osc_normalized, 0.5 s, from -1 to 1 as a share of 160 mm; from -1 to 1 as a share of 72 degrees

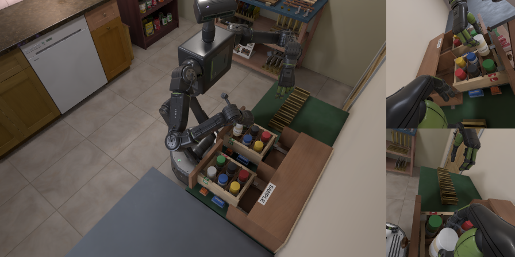R 351 -165 214, -21 13 -97, 50 87 0, 35, tips 16 18 124, 24 68 125, 7 69 126, -10 42 56, -22 42 51. L 419 93 264, 0 -1 -100, -43 90 -1, 49, tips 15 -15 124, 24 -79 125, 6 -79 125, -10 -40 66, -22 -39 59. Base. Camera 662 -938 1213, -38 48 -79, 79 61 -1

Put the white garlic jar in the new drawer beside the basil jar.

[-0.012, 0.002, -0.356, -0.012, -0.008, 0.001, 0.57, 0.000, 0.000, 0.000, 0.000, 0.000, 0.000, 0.000, 0.000, 0.000, 0.000, 0.000, 0.000, 0.000, 0.000, 0.000, 0.000, 0.000, 0.000, 0.000, 0.000, 0.000, -0.02, 0.000, 0.000, 0.000, 0.000, 0.000, 0.000, 0.000, 0.000, 0.000, 0.000, 0.000, 0.000, 0.000, 0.000, 0.000, 0.000, 0.000, 0.000]
